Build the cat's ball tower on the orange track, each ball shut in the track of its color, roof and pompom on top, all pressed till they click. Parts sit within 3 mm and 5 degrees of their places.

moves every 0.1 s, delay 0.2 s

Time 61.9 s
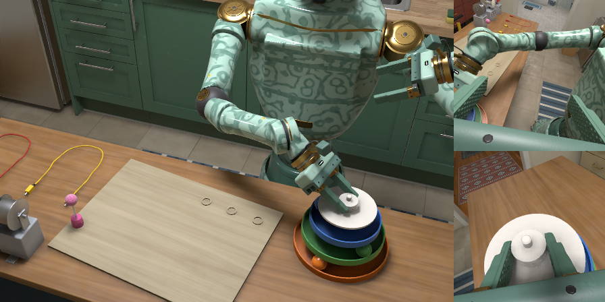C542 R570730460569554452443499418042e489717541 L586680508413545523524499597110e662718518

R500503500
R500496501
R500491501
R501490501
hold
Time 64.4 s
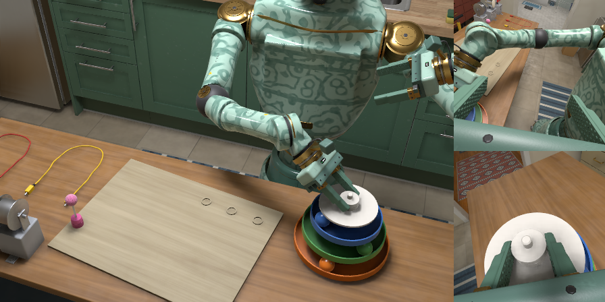C542 R571729460567558454444500417042e490714540 L586680508413544523524498597110e662718518

hold
hold
hold
hold
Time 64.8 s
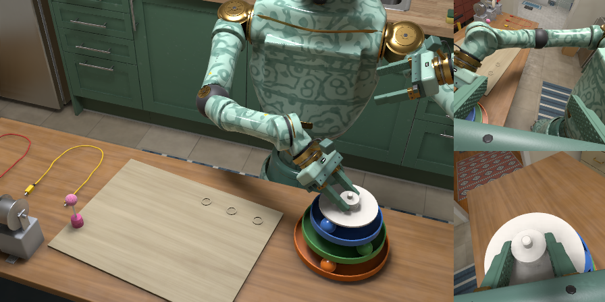C542 R571729460567558454444500417042e490714540 L586680508413544523524498597110e662718518

hold
hold
hold
hold
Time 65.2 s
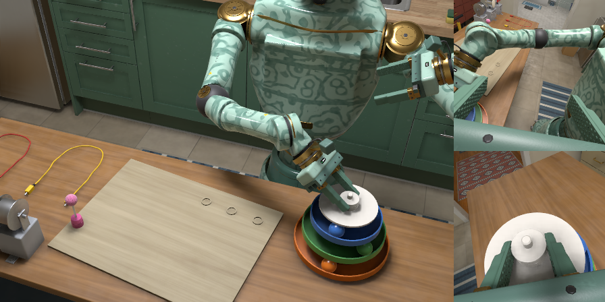C542 R571729460567558454444500417042e490714540 L586680508413544523524498597110e662718518

hold
hold
hold
hold
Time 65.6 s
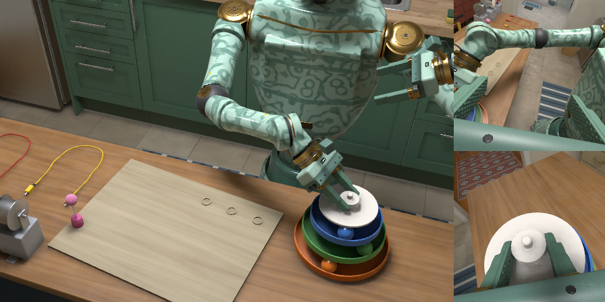C542 R571729460567558454444500417042e490714540 L586680508413544523524498597110e662718518

hold
hold
hold
hold
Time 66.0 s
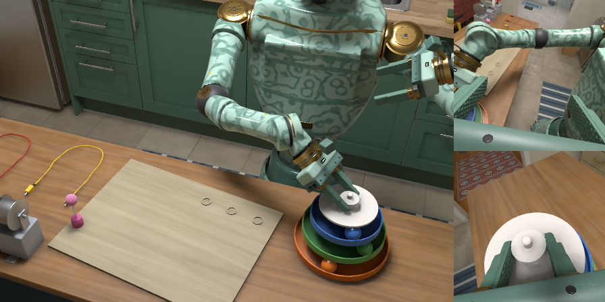C542 R571729460567558454444500417042e490714540 L586680508413544523524498597110e662718518

hold
hold
hold
hold
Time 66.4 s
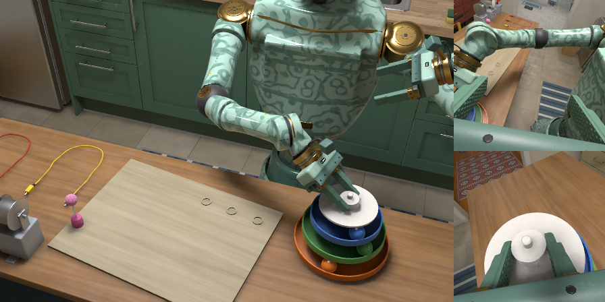C542 R571729460567558454444500417042e490714540 L586680508413544523524498597110e662718518

hold
R499501502
R499505502
hold
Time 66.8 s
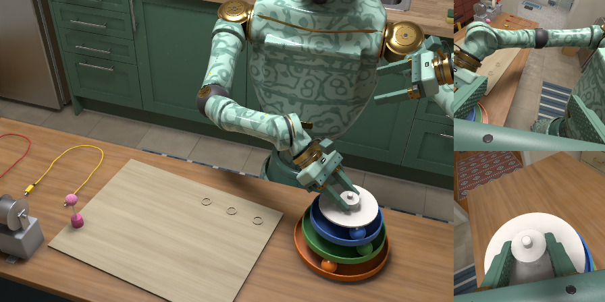C542 R570729460567558454444500417042e490714540 L586680508413544523524498597110e662718518

R500499501499500500526
hold
hold
hold
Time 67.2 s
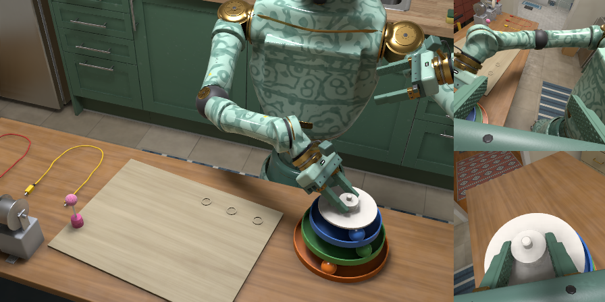C542 R571730460568557454444500417068e490715540 L586680508413544523524498597110e662718518

R499499501
R496489503
R489478506
R472478509e477495505
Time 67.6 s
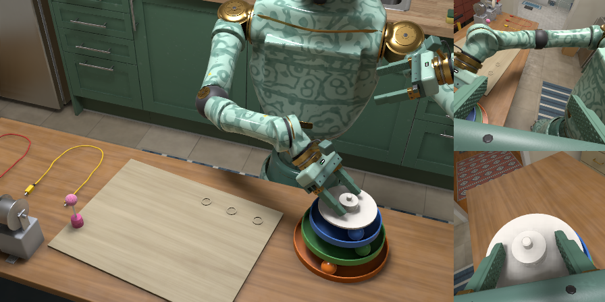C542 R570728460568557454444500417068e488714540 L586681508413544523524498597110e662718518

R457484510500501499488
R450492509500505499500
R448497507500509500500
R446499507500512500500
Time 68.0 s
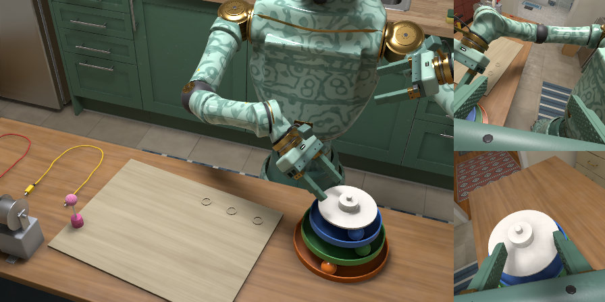C542 R553721464566557451440500420056e475713544 L586680508413544523524498597110e662718518

R444501507500514500500
R444502507499514500500
R444503507499512499500
R444504507500511499500
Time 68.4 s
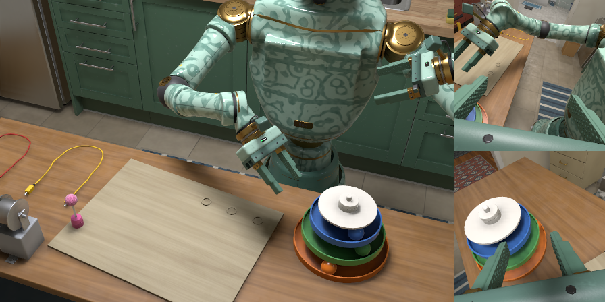C542 R529721467555556438426499433056e459716555 L586680508413544523524498597110e662718518

R443504507500510500500
R443503507500510500500
R444503507500510500500
R445503507499510500500
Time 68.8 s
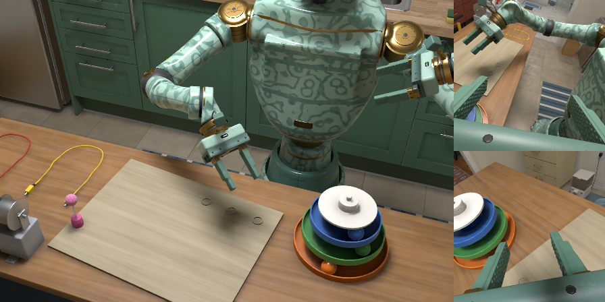C542 R504723470545555430416500446056e447717568 L586680508413544523524498597110e662718518

R445503508499510500500
R444503508500510500500
R444503508500511500500
R444503508499511500500
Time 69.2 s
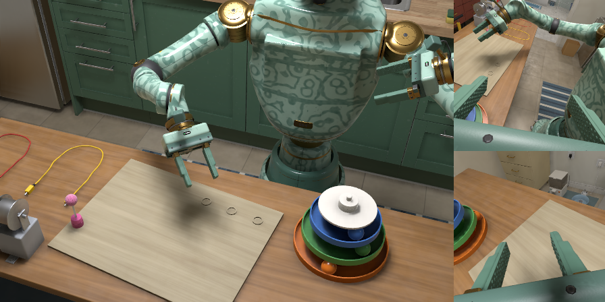C542 R479724473534555423409500459056e439716580 L586680508413544523524498597110e662718518

R444503508499510500500
R444503508499510500500
R444503508499511500500
R443504508499512500500
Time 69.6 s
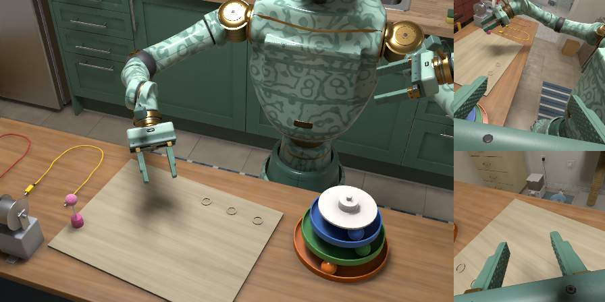C542 R454726476522554418403499474056e434715590 L586680508413544523524498597110e662718518

R444505508500512499500
R448506507499515499500
R451508507499516500500
R453513507500512500500
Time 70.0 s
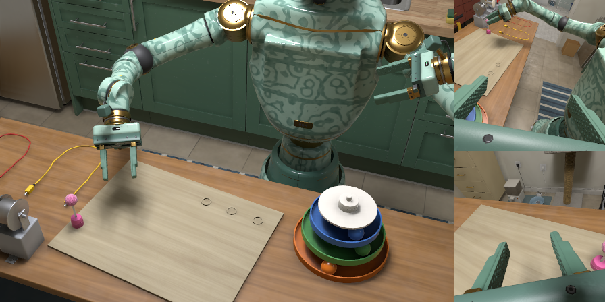C542 R430728479506552415400500493056e432714596 L586680508413544523524498597110e662718518

R455519507500507500500
R460529506
R467536505
R480535504
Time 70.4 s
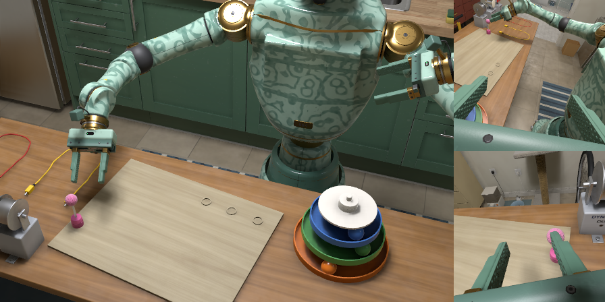C542 R410737482496552415400500505056e432716597 L586680508413544523524498597110e662718518

R492527502
R498514501
hold
hold
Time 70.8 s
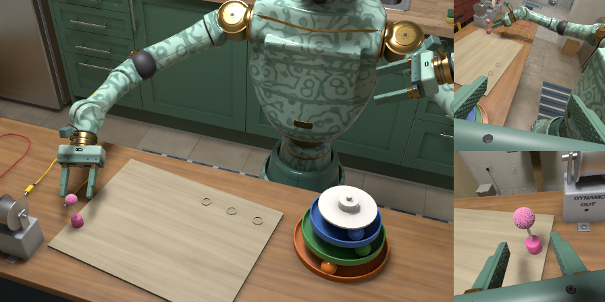C542 R405749483496552415400500505056e434720596 L586680508413545523524498597110e662718518

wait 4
R501499500
hold
hold
hold
R500507494
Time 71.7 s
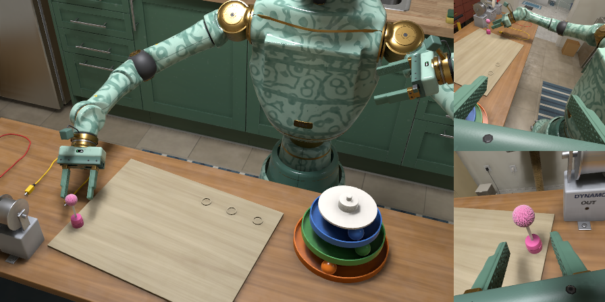C542 R405749483496552415400500505056e434720596 L586680508413544523524498597110e662718518

R499515487
R499519486
R499517488
R499513491
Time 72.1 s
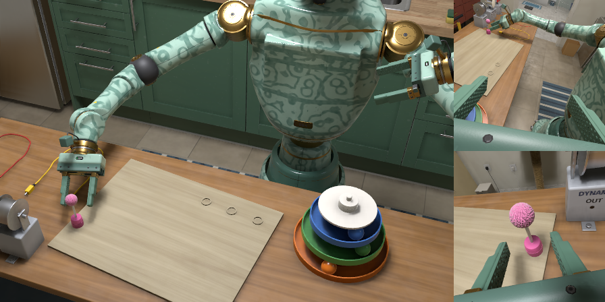C542 R405755478496553415400500505056e437723591 L586680508413545523524498597110e662718518

R499511493
R499511495
R500510496
hold
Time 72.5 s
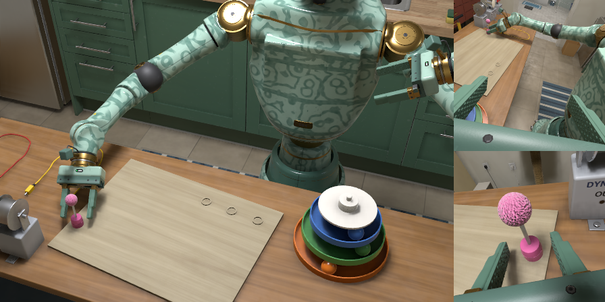C542 R404760475496552415400500505056e440725585 L586680508413545523524498597110e662718518

R501501500
R500500501
hold
hold
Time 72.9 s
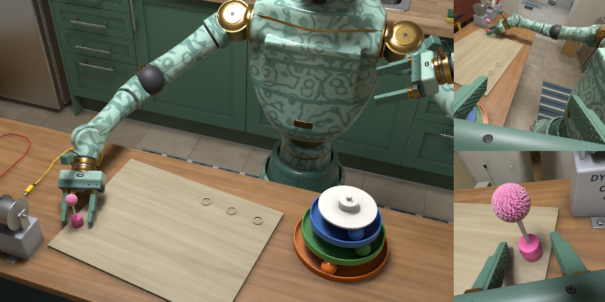C542 R404762474496552415400500505056e441726584 L586680508413545523524498597110e662718518

R500499500500500500460
R500499500500500500460
R500499501500500500460
R500499501500500500472
hold
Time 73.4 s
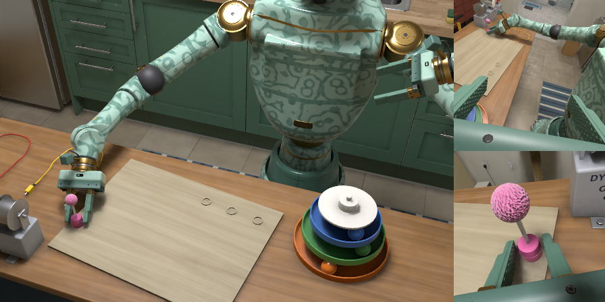C542 R404762474496552415400500505028e441726584 L586680508413544523524498597110e662718518

hold
R506488500
R513476499
R526471498e493496513
